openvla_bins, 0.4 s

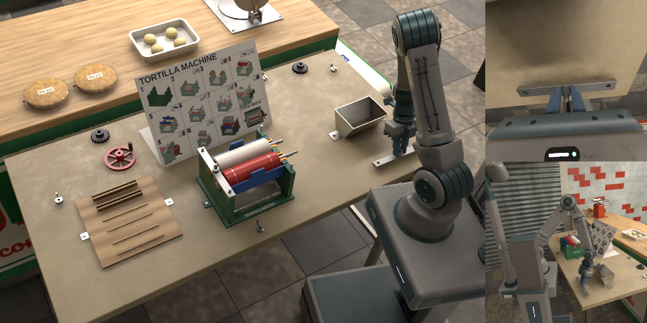R 515 -35 1687, 8 80 59, 89 -32 32, 19. Base. Camera 2103, 4 -64 -76

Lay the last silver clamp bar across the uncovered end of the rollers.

73 118 96 126 161 167 0 128 128 128
